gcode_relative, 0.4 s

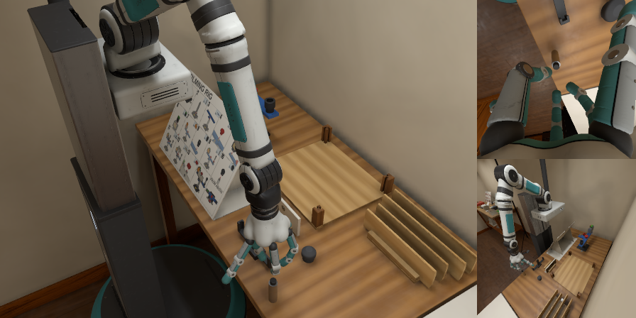R 151 -499 147, 3 -13 -99, 31 -94 14, 36, tips 0 -26 147, 111 -36 131, 15 21 147, -15 21 147, -112 -36 130. Base. Camera -225 -1072 1024, 36 68 -64, 87 -49 -4

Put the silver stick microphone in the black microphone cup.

G91 G1 X1.3 Y-3.2 Z-23.7 A3.4 B0.9 C0.0 S36.4
